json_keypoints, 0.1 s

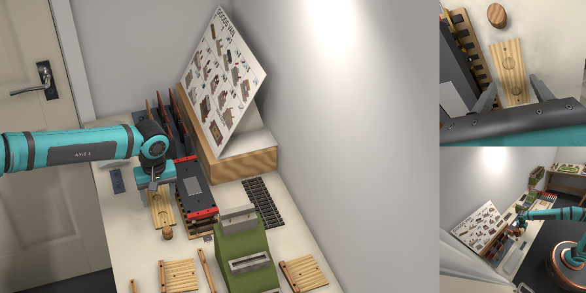R 719 20 38, 0 0 -100, -98 21 0, 69. Base. Camera 353 -1095 1243, 34 67 -66, 87 -48 -4
{"arm": {"points": [719.4, 20.0, 158.1, 762.6, 10.9, 37.9, 675.2, 29.9, 38.3]}, "base": [0.0, 0.0, 0.000]}

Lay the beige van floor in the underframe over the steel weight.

{"arm": {"points": [719.1, 20.1, 138.8, 762.5, 10.9, 18.6, 675.1, 29.9, 18.9]}}
